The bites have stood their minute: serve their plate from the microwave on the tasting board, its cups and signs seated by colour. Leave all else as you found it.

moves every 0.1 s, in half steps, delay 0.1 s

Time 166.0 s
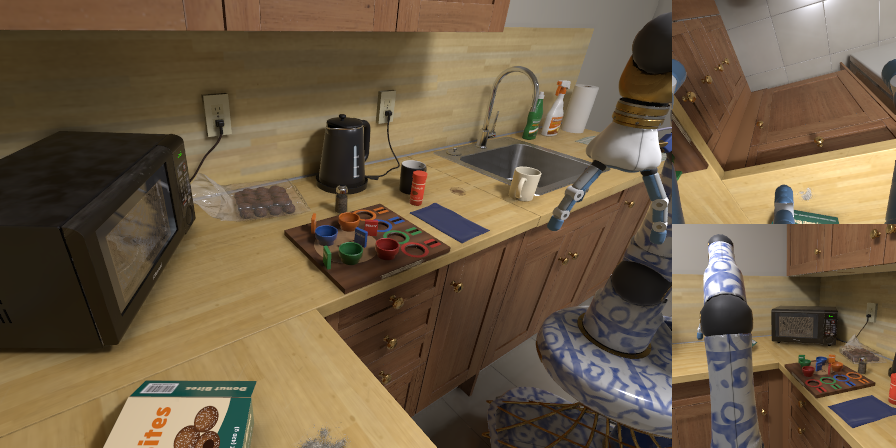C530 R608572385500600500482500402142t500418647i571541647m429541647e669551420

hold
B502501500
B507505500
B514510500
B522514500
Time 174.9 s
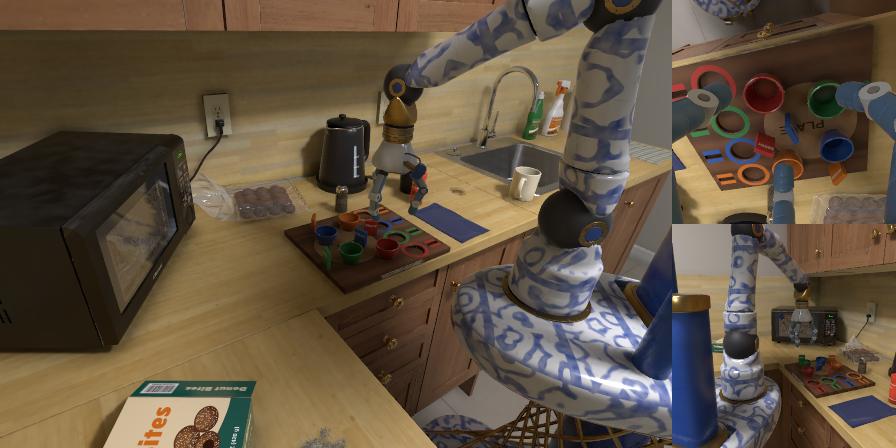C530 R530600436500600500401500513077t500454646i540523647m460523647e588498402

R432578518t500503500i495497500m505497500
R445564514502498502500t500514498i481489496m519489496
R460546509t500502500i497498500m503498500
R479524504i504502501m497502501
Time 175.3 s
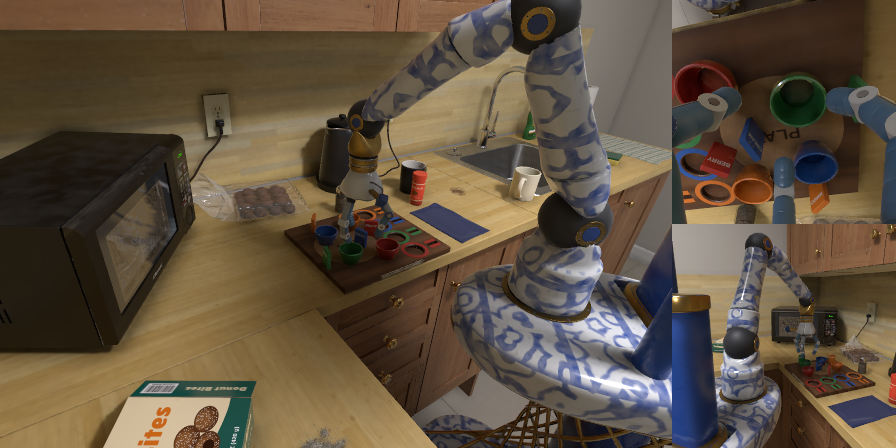C530 R517616439501600500401501511054t500463646i529517645m471517645e569505403

Rt500494501
R500498500500498502500
R500498500m498501500
hold
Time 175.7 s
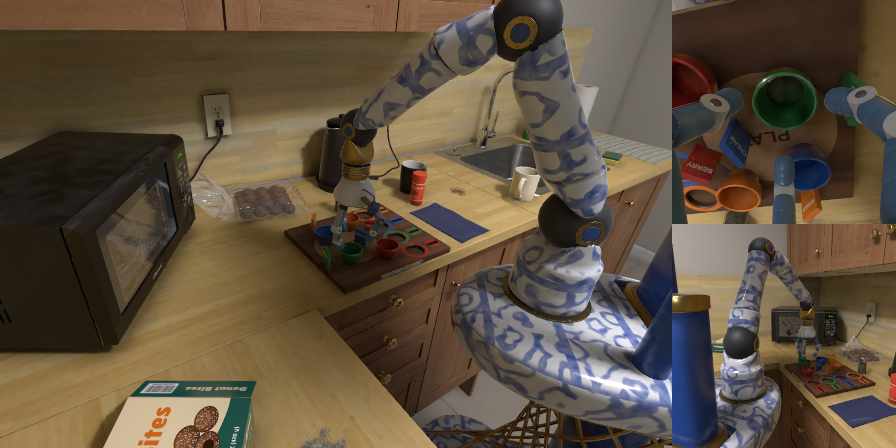C530 R515618440500600500401500510068t500458647i537521647m464521647e569506403

hold
hold
R500520500
R500538500t500503500i497498500m503498500
R500544502t500505500i495497500m504497500
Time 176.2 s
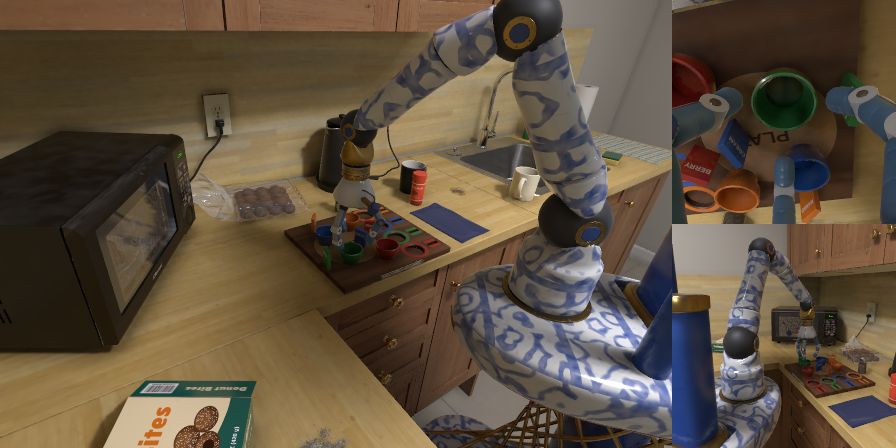C530 R515621439500600500401500510069t500458647i537521647m463521647e566507404

R502538500t500505500m505497500
R502522500t500505500i495497500m505497500
R500506500t500502500i497498499m503499499
Rt500506499i491495498m508495498
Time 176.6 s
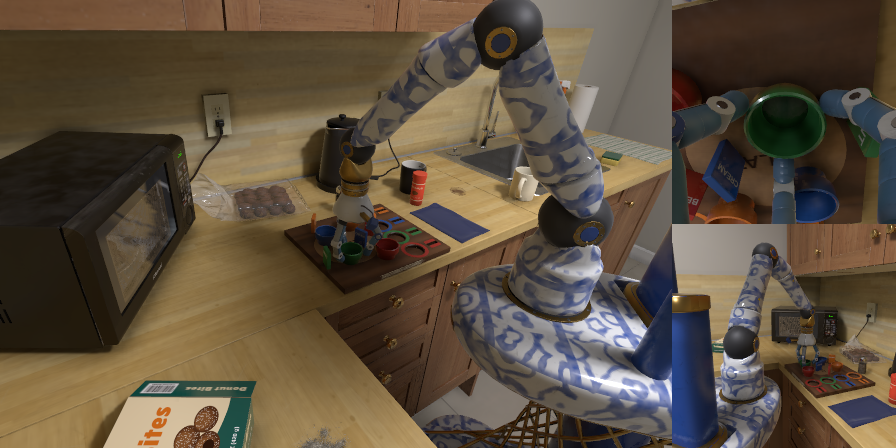C530 R515627440500600500401500510057t500464647i532518647m469518647e563509405

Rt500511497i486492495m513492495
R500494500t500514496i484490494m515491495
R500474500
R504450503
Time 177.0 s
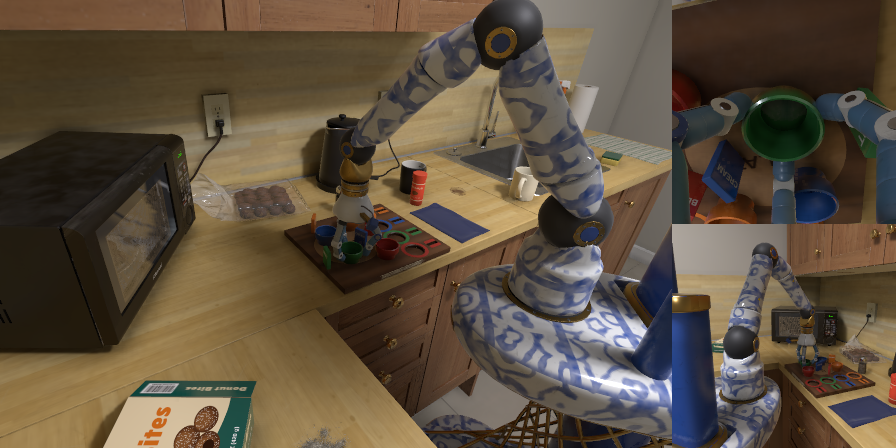C530 R515627440500600500401500510051t500465646i529517646m472516646e563509405

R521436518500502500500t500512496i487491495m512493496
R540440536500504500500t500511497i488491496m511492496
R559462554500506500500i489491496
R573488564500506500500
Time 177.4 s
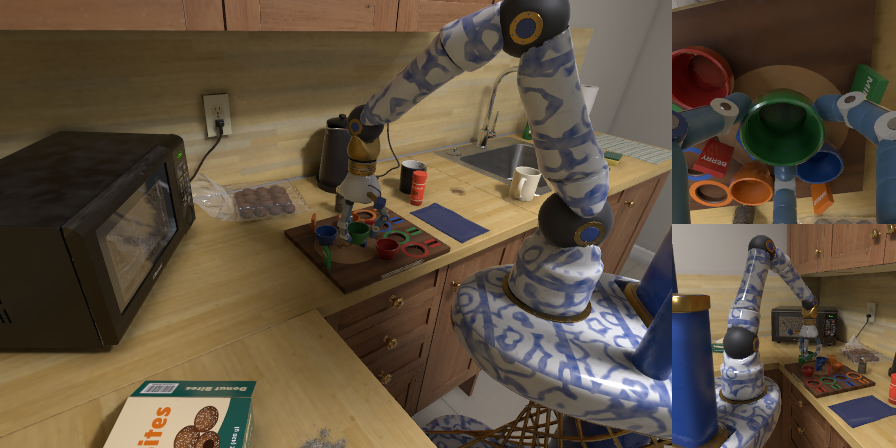C530 R519615444500600500401500512050t500465646i528517646m473517646e572504405

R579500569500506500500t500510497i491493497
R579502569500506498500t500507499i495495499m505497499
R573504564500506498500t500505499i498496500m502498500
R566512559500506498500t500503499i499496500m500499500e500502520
